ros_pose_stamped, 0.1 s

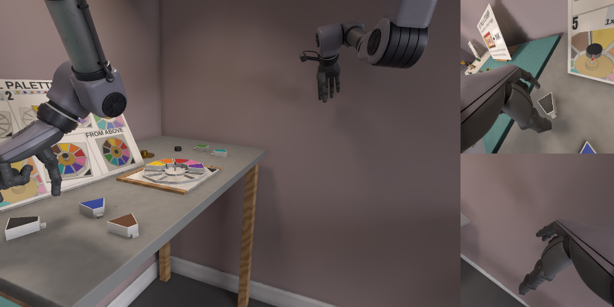R 505 -191 241, 0 -17 -99, 98 -22 4, 96, tips 15 -12 123, 26 105 124, 5 106 125, -16 106 122, -40 102 103. L -99 492 72, 1 0 -100, 58 -82 0, 48, tips 14 -3 125, 24 -89 126, 5 -44 74, -11 -40 66, -27 -37 60. Base. Camera -554 112 286, 97 3 -25, 4 -100 5
right_pose: {position: {x: 0.5048, y: -0.1906, z: 0.2409}, orientation: {x: 0.779, y: 0.622, z: -0.052, w: 0.065}}
right_gripper: {position: 0.0960}
right_thumb: {thumb_x: 0.0150, thumb_y: -0.0121, thumb_z: 0.1231}
right_index: {index_x: 0.0259, index_y: 0.1054, index_z: 0.1244}
right_middle: {middle_x: 0.0050, middle_y: 0.1063, middle_z: 0.1253}
right_ring: {ring_x: -0.0161, ring_y: 0.1062, ring_z: 0.1217}
right_little: {little_x: -0.0397, little_y: 0.1020, little_z: 0.1032}
left_pose: {position: {x: -0.0991, y: 0.4924, z: 0.0720}, orientation: {x: 0.953, y: 0.302, z: 0.003, w: 0.000}}
left_gripper: {position: 0.0485}
left_thumb: {thumb_x: 0.0144, thumb_y: -0.0028, thumb_z: 0.1246}
left_index: {index_x: 0.0243, index_y: -0.0890, index_z: 0.1260}
left_middle: {middle_x: 0.0050, middle_y: -0.0436, middle_z: 0.0739}
left_ring: {ring_x: -0.0113, ring_y: -0.0399, ring_z: 0.0660}
left_little: {little_x: -0.0270, little_y: -0.0374, little_z: 0.0597}
base: {forward: 0.0000, left: 0.0000, turn_left: 0.000}

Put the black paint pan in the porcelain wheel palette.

right_pose: {position: {x: 0.5049, y: -0.1910, z: 0.2411}, orientation: {x: 0.779, y: 0.622, z: -0.052, w: 0.065}}
left_pose: {position: {x: -0.1096, y: 0.4965, z: 0.0569}, orientation: {x: 0.939, y: 0.343, z: -0.001, w: 0.000}}
left_gripper: {position: 0.0487}
left_thumb: {thumb_x: 0.0146, thumb_y: -0.0024, thumb_z: 0.1246}
left_index: {index_x: 0.0243, index_y: -0.0892, index_z: 0.1260}
left_middle: {middle_x: 0.0050, middle_y: -0.0436, middle_z: 0.0740}
left_ring: {ring_x: -0.0114, ring_y: -0.0399, ring_z: 0.0661}
base: {forward: 0.0001, left: 0.0001, turn_left: 0.000}
